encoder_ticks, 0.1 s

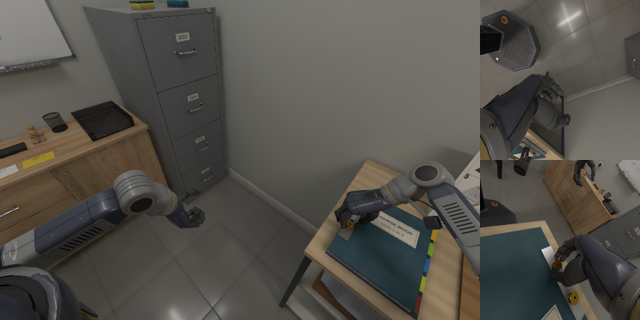R joints 54 63 -70 69 95 -92 -81, 494 -264 47, 0 0 -100, -4 100 0, 25, tips 15 27 124, 23 67 126, 6 67 125, -10 40 66, -22 39 60. L joints 77 66 -92 124 61 -75 -154, 446 217 102, 83 -34 -43, 43 -9 90, 47, tips 15 -16 124, 21 -78 125, 4 -78 125, -13 -78 122, -28 -80 109. Torso joints 527. Base. Camera 116 16 596, 73 14 -66, 19 -98 0
2664,2769,1252,2836,3124,998,1130,25,15,27,124,23,67,126,6,67,125,-10,40,66,-22,39,60,2929,2801,1005,3460,2742,1192,292,47,15,-16,124,21,-78,125,4,-78,125,-13,-78,122,-28,-80,109,527,0,0,2048

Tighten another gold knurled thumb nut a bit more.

2664,2769,1252,2836,3124,999,1131,23,15,29,124,23,64,126,6,65,125,-10,40,66,-21,39,60,2929,2801,1005,3460,2742,1192,292,47,15,-16,124,21,-78,125,4,-77,126,-13,-78,122,-28,-81,109,527,0,0,2048
